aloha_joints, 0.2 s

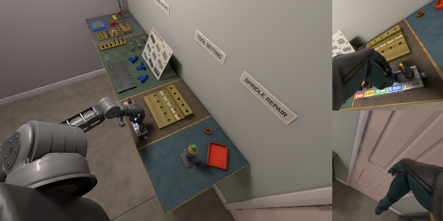R joints -1 70 49 135 85 -107 31, 344 -400 484, 0 0 -100, 100 0 0, 96, tips 15 -12 123, 21 106 124, 4 106 125, -13 107 122. L joints -55 21 40 127 43 -49 -1, 245 509 68, -1 1 -100, -97 -26 1, 19, tips 15 -30 124, 24 -64 125, 6 -63 125, -10 -40 59. Torso joints 690. Base. Head 63 56. Camera 192 64 783, 25 50 -83, 89 -45 0
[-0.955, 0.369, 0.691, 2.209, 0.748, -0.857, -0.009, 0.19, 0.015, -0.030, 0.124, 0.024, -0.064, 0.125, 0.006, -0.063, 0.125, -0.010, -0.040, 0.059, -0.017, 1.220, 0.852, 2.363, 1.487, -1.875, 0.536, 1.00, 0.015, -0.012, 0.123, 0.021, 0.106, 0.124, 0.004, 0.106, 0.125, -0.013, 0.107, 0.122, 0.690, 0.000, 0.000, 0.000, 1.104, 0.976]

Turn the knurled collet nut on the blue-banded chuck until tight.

[-1.110, 0.613, 0.726, 2.088, 1.273, -0.732, -0.540, 0.03, 0.016, -0.045, 0.119, 0.023, -0.056, 0.123, 0.006, -0.057, 0.122, -0.010, -0.041, 0.057, -0.016, 1.223, 0.852, 2.362, 1.488, -1.875, 0.536, 1.00, 0.015, -0.012, 0.123, 0.021, 0.106, 0.124, 0.004, 0.106, 0.125, -0.013, 0.107, 0.122, 0.689, 0.000, 0.000, 0.000, 1.103, 0.976]
